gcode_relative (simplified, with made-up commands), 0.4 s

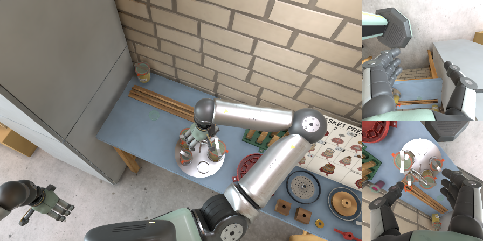R 388 -314 255, -1 0 -100, -4 100 0, 80, tips 0 -50 145, 23 48 147, 0 48 147, -23 48 147. L 352 289 244, -1 0 -100, 83 55 -1, 94, tips 0 57 145, 23 -54 147, 0 -55 147, -23 -54 147. Base. Camera 57 -110 1291, 39 -14 -91, -36 -93 -1

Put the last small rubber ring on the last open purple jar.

T1 G91 G1 X77.2 Y-48.5 Z-25.1 A0.0 B0.0 C13.9 S80.8
T2 G91 G1 X0.3 Y-0.4 Z0.0 A0.0 B0.0 C0.0 S94.1
